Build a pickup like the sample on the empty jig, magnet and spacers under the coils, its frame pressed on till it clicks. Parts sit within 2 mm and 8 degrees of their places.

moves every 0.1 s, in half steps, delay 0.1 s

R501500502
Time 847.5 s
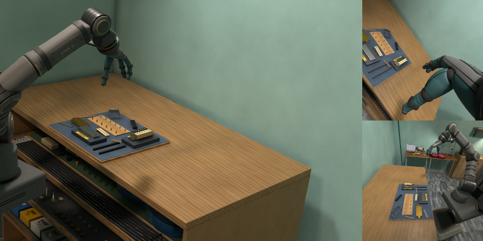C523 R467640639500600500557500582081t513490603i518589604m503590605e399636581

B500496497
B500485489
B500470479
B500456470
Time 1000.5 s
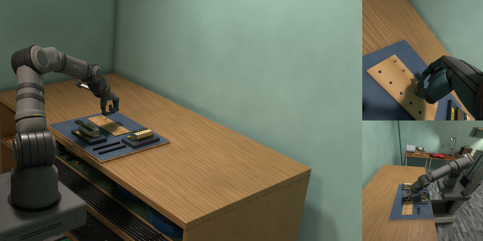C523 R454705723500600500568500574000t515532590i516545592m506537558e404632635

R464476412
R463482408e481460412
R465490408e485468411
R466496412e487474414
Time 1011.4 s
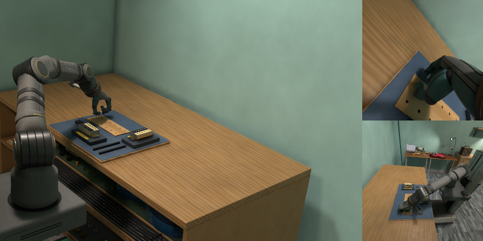C523 R446712738500600499574500567002t514529591i515550592m505536562e403646647

hold
hold
Rt500503500i500497500
Rt500505500i500495500
hold
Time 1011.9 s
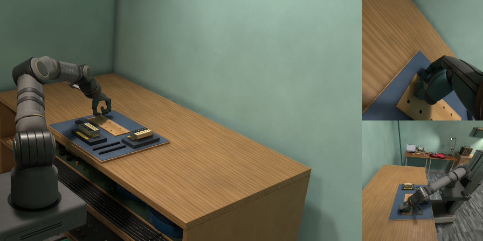C523 R446713739500600500574500567000t514531591i515548592m505536562e402646647

Rt500504500i501495500
Rt500504500
Rt501501498i501498498m500500499
Rm500500498
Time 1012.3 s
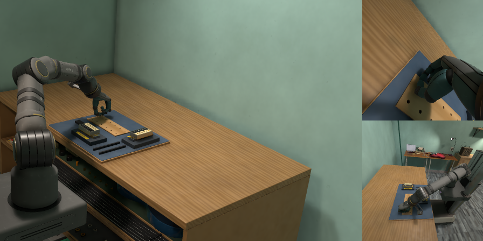C523 R446713739500600500574500567000t514533592i516546593m505536562e402646647

Ri500498498m500500497
Rm500500497
Rt500502499
hold
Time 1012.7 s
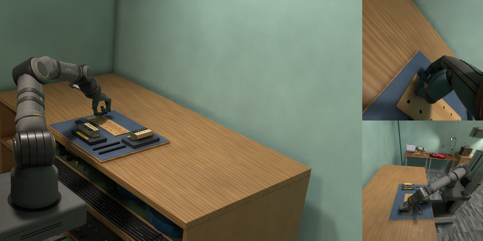C523 R446713739500600500574500567000t515532590i516545591m505536559e402646647

R502496499
R502492499
R502488499
R501484498m500500499
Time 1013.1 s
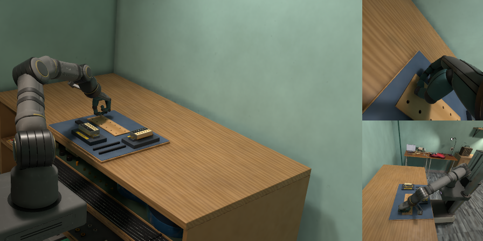C523 R446712739500600500574500567000t515532590i516545592m505536559e403646647

R501472487
R501462473
R501456450
R500460430
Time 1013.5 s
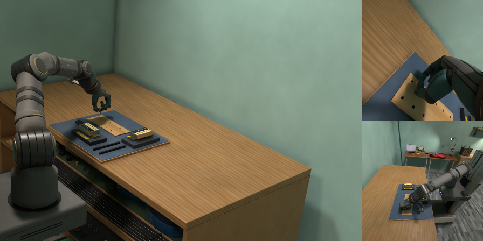C523 R446707735500600500574500568000t515532590i516545592m505536558e402642645

R498466414
R497472404e482442424
R498478399e485446419
R499484397
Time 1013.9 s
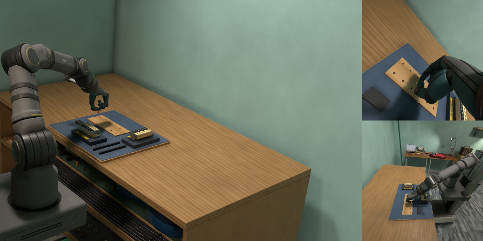C523 R445700717500600501574499568000t515532590i516545592m505536558e398629629

R499488397
R500492399
R498496401
R498502407
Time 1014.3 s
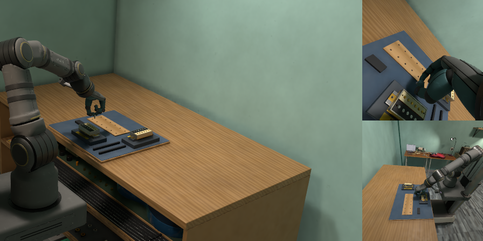C523 R445699701500600501574499568000t515533590i516545592m505536558e399622616

R497510420
R500514438
R500514463
R502510485
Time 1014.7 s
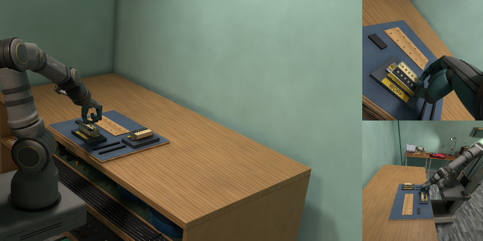C523 R444701687500600500574500568000t515533590i516545592m505536558e399618603

hold
R502502499
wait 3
R504502499
R504504499
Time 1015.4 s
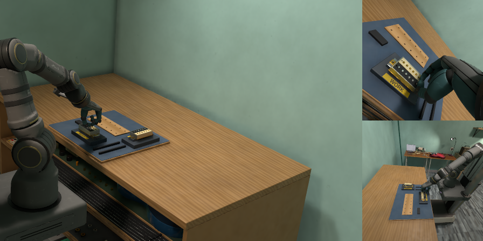C523 R444702686500600500574500568000t515533590i516545592m505536558e398619602

R502506499
R502508499
R502510499
R504512499
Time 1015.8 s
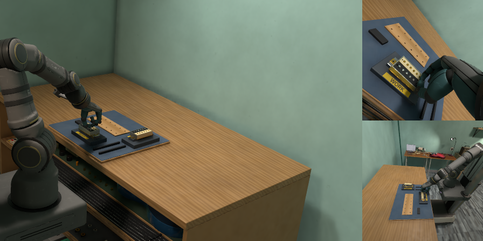C523 R444703686500600500574500568000t515533590i516545592m505536558e398619603

hold
hold
R502500499
hold
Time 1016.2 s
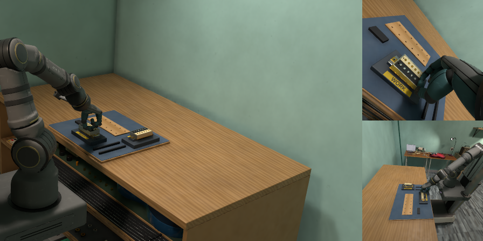C523 R444705685500600500574500568000t515533590i516545592m505536558e398619604

hold
hold
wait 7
R502498499t500501500
R502496499t500500499i500499500
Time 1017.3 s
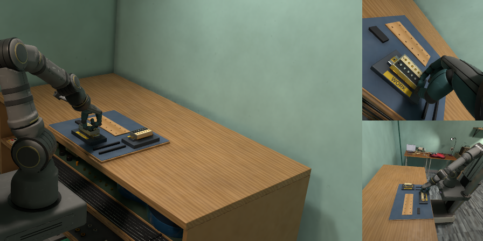C523 R444705685500600500574500568000t515533590i516545592m505536558e398619604

R502492499t500499500i500501500
R502486499t500498500i500502500
R501470498501500502500t500495500i499506500m500500501
R501452496t500490501i499511500m500500502
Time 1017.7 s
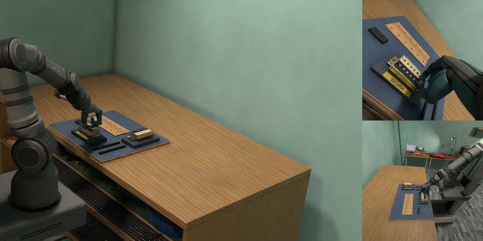C523 R444703685500600500574500568000t515532590i516546591m505536558e398619603

R500432492t499487501i498513500
R499418488m500500502e469508463
R497412480t499495500m500500503e453516463
R493414473e447522464
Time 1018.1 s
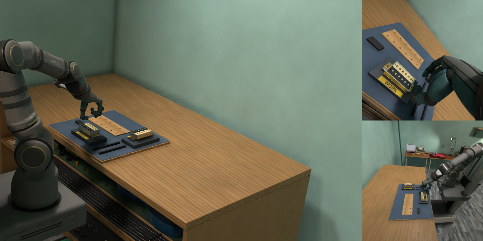C523 R444692684500600500574500568016t514520591i514559592m505536560e396619597

R491430465
R491450465
R495474474
hold
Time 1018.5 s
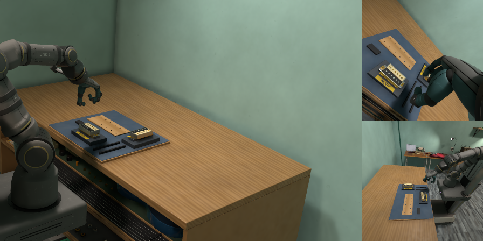C523 R442678678500600500574500568018t513518591i514560592m505536562e388622590

hold
hold
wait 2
R504500501
hold
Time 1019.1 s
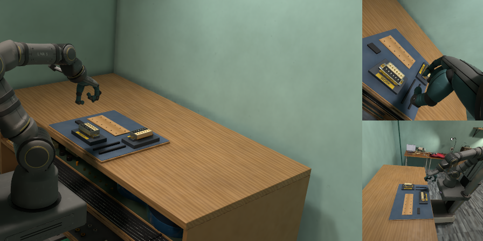C523 R442677677500600500574500568018t513518591i514560592m505536562e387623588

hold
hold
hold
hold
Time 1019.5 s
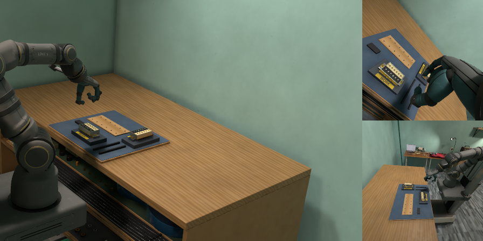C523 R442677677500600500574500568018t513518591i514560592m505536562e387623589

hold
hold
hold
hold
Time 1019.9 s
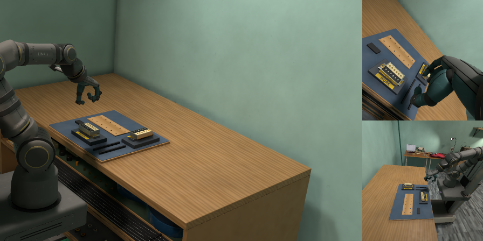C523 R442677677500600500574500568018t513518591i514560592m505536562e387623589

done
